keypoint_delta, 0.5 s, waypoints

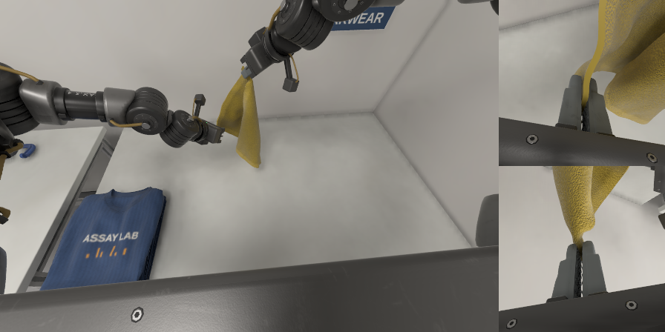R -5 256 487, -47 71 53, -68 9 -72, 4. L -105 461 480, 35 65 67, 87 5 -49, 4. Base. Head -5 55. Camera 1453, 0 82 57, 100 0 0

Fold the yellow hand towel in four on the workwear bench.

R539504503477502479489503481 L485465505511520469509517481 B500500500 E501500
